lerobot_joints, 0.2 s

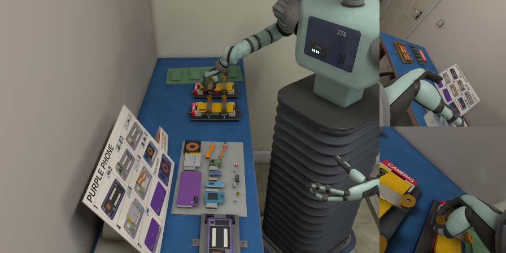R joints -47 39 17 123 32 -67 79, 160 -525 872, 0 1 -100, 60 -80 -1, 17, tips 11 25 104, 20 54 105, 5 55 104. L joints 9 90 -38 112 30 30 131, 417 292 1109, 17 -98 6, -94 -15 29, 81, tips 13 10 103, 18 -89 104, 3 -89 105. Torso joints 356. Base. Camera 984 622 1688, -42 -69 -59, -83 55 -5
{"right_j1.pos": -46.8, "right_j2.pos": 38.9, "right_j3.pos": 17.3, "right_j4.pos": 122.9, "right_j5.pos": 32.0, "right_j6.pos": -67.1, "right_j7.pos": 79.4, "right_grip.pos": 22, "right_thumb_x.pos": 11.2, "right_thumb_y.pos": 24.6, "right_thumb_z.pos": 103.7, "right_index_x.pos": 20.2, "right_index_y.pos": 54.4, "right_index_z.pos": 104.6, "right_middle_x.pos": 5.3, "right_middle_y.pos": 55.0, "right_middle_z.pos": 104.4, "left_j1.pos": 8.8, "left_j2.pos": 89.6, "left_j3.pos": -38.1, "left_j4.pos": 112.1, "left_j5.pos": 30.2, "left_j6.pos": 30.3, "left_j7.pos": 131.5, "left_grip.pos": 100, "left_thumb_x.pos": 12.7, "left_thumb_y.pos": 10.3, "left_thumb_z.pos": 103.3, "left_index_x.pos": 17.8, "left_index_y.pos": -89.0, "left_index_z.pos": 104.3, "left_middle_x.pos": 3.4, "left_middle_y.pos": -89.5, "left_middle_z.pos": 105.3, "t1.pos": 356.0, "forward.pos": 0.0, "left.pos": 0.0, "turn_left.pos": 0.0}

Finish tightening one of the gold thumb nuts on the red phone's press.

{"right_j1.pos": -43.5, "right_j2.pos": 34.6, "right_j3.pos": 17.6, "right_j4.pos": 123.9, "right_j5.pos": 30.6, "right_j6.pos": -77.3, "right_j7.pos": 87.6, "right_grip.pos": 3, "right_thumb_x.pos": 15.1, "right_thumb_y.pos": 49.1, "right_thumb_z.pos": 93.8, "right_index_x.pos": 18.0, "right_index_y.pos": 42.1, "right_index_z.pos": 100.6, "right_middle_x.pos": 4.9, "right_middle_y.pos": 43.2, "right_middle_z.pos": 99.6, "left_j1.pos": 8.7, "left_j2.pos": 89.6, "left_j3.pos": -38.0, "left_j4.pos": 112.2, "left_j5.pos": 30.3, "left_j6.pos": 30.3, "left_j7.pos": 131.4, "left_grip.pos": 100, "left_thumb_x.pos": 12.7, "left_thumb_y.pos": 10.2, "left_thumb_z.pos": 103.3, "left_index_x.pos": 17.8, "left_index_y.pos": -89.0, "left_index_z.pos": 104.3, "left_middle_x.pos": 3.4, "left_middle_y.pos": -89.4, "left_middle_z.pos": 105.3, "t1.pos": 356.3, "forward.pos": 0.1, "left.pos": 0.0, "turn_left.pos": 0.0}
